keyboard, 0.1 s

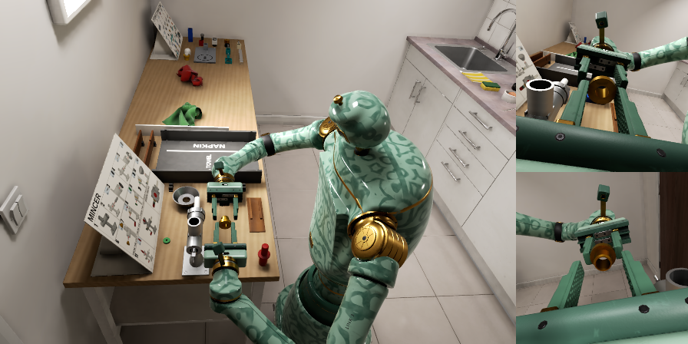R -34 769 697, 9 1 -100, -100 0 -9, 50. L -31 771 651, -8 -1 100, 100 0 8, 34. Base. Camera 1811, 5 65 76, 100 -8 0

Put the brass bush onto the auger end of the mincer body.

R> a1 r12 w18 i1 L> a1 f1 s2 x10
